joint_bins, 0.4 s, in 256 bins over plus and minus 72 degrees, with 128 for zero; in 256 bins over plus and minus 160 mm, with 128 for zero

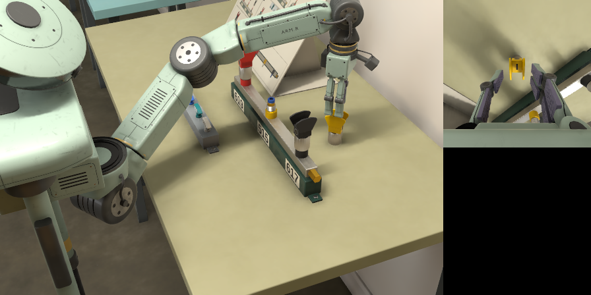R joints -35 121 95 54 -119 -104 -155, 832 50 120, 0 -1 -100, -73 -68 1, 54. Torso joints 614. Base. Camera 169 -997 921, 25 75 -61, 94 -35 -5

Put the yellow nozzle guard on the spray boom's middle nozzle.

127 128 128 129 128 129 127 114 128 128 128 128
